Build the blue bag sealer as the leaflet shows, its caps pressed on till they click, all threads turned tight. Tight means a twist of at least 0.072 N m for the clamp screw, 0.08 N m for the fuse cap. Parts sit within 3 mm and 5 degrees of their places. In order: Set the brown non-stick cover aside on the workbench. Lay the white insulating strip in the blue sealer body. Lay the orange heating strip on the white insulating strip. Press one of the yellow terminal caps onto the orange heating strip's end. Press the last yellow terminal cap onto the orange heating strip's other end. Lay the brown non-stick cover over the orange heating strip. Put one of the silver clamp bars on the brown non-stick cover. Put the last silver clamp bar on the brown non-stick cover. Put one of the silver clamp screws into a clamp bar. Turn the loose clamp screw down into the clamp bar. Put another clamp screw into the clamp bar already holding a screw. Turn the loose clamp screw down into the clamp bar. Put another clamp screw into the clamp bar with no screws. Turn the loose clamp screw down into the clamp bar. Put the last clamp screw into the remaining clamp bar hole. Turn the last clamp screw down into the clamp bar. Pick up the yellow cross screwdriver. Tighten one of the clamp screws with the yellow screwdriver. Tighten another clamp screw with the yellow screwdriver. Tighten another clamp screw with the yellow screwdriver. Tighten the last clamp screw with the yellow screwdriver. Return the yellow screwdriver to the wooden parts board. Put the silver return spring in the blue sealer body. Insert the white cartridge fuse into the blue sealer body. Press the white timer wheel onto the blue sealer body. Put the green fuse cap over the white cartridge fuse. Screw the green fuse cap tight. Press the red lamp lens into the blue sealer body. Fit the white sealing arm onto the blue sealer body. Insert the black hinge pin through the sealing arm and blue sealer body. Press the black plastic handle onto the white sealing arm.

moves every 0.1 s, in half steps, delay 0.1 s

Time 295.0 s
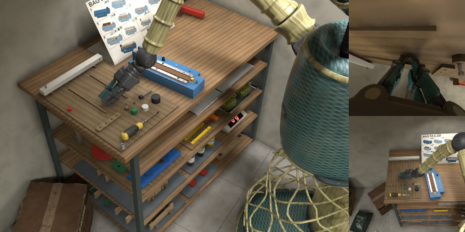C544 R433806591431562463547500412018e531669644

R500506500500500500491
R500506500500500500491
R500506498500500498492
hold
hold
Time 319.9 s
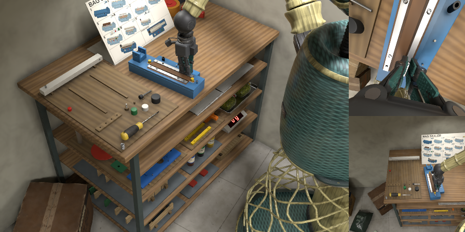C544 R513795626503600497566500575007e578646668

R493500494502614499500
R493500496502614499500
R492500498502614499500
R492500500500614498500
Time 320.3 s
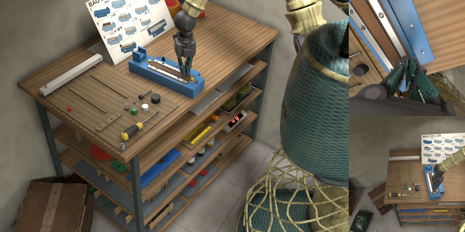C544 R511795625500600495599500511007e574638654

R493500502500614498500
R493500504502614499500
R495500505502612499500
R495500505502612499500
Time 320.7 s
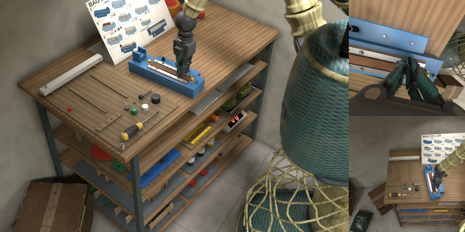C544 R510795626497600496574499433007e569631634

R496500507502614499500
R498500508502614499500
R500500506502612500500
R502500507502612500500
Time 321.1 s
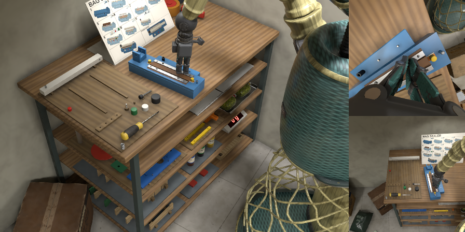C544 R509795627496600500488500401007e562629611

R504500507500614498500
R505500505500614498500
R507500504502612499500
R508500502502612499500
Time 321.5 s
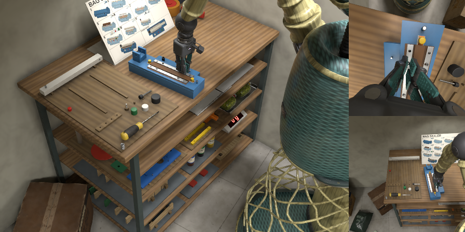C544 R510796629498600503417500444007e556631592

R508500502502612499500
R508500500500600498500
R506500500500584498500
R504500499502560499500
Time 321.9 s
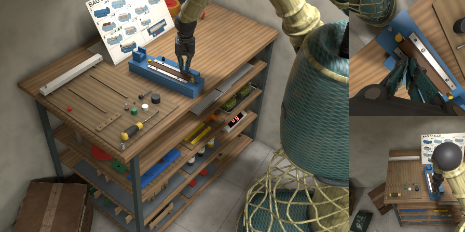C544 R512796629501600505401501510007e552636577

R502500499502538499500
R502500499500518500500
R500500500
R500500500500500500500
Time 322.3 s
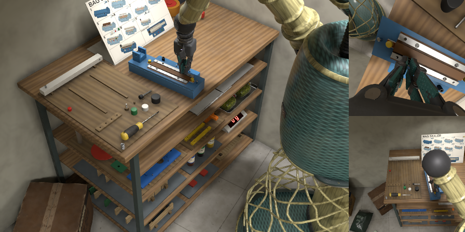C544 R513796629503600505409501542007e549640568

hold
R500500500500500500510
R500500500500498500507
hold
